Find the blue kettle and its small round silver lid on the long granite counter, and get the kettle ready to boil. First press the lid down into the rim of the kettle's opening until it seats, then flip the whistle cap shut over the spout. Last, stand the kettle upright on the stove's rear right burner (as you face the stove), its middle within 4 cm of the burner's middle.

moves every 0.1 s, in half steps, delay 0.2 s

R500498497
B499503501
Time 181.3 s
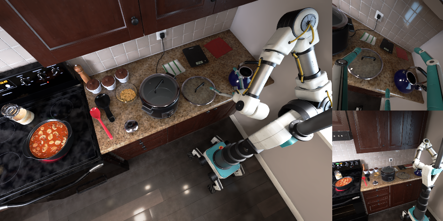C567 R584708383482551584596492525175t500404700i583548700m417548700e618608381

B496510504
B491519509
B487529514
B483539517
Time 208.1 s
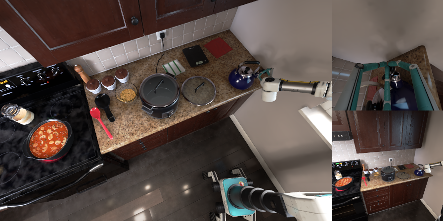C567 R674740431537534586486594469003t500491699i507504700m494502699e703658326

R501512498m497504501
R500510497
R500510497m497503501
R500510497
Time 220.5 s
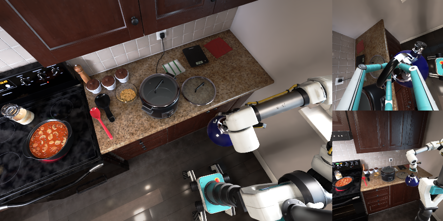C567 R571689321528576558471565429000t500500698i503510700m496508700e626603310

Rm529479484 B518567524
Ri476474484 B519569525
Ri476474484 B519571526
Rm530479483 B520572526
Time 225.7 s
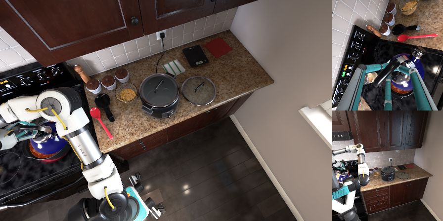C567 R324691316492577564514564425002t500501697i494514698m495505700e411615302

R456488578e496528517
R456486578499492504500e492528516
R455488580500492503500e489530517
R455488580500492503500e484530516
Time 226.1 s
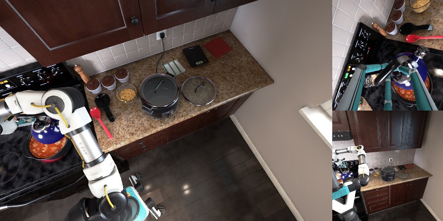C567 R316691332489577563517564425003t500501697i494514698m495505700e410620305

R456490578499492502500e479532513
R458488579499492502500e475532511
R456488578500492503500e471536510
R455486577500492503500e471536507
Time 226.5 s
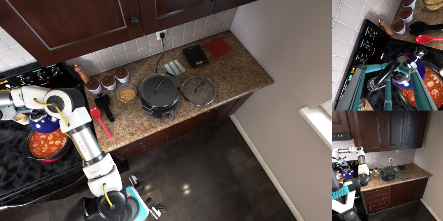C567 R308692348487577563521564426003t500501697i494514698m495505700e406625308

R455488577500492503500e465538505
R456490578500494503500e462542502
R460498576500494503500e456546500
R464508569500494503500e456550500
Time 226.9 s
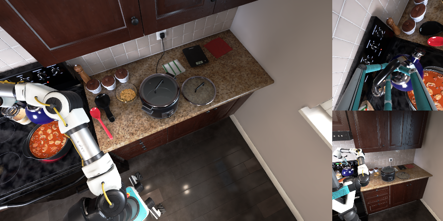C567 R299692363484577562523564427002t500501697i494514698m495505700e400632308

R471522551500494503500e462550502
R476536532e469546503
R489548514e481542507
R497554503500498503500e488538511
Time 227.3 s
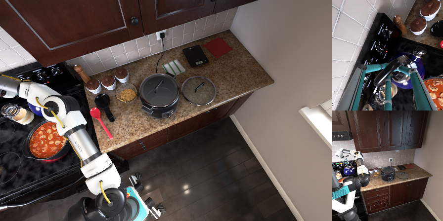C567 R293698375482577561525564427002t500501697i494514698m495505700e394640308

R502556494e493536512
R505556491e494534511
R503556490e491534508
R502552491e491534508
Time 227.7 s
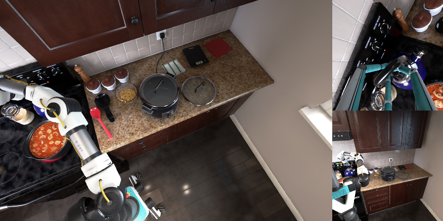C567 R292710377481576562526564428003t500501697i494514698m495505700e393646310

R502540491e489528507
R505526491e491522505
R505506491e492516504
Re493512502
